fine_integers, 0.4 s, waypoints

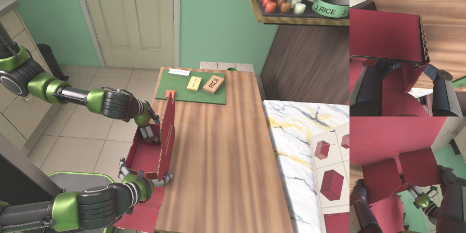R 469 30 46, -7 78 -62, -98 7 20, 126, tips 0 -93 133, 12 64 147, -12 72 147. L 496 185 30, 41 -8 -91, 11 99 -3, 25, tips 0 22 145, 12 -21 146, -12 -20 146. Base. Camera 599 -277 663, -5 66 -75, 100 7 -1
46884,2973,4578,-15811,18679,9796,12610,0,-9326,13350,1151,6428,14750,-1152,7245,14704,49620,18496,2960,1440,27053,-796,2477,0,2155,14518,1152,-2105,14648,-1151,-1959,14599,0,0,0

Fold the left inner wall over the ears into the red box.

46859,2973,4526,-15829,18666,9849,12610,0,-8546,13828,1151,5939,14880,-1152,6444,14974,49596,18650,2858,1664,27053,-1466,1914,0,1751,14518,1151,-2054,14635,-1152,-1579,14600,-1,-2,-3
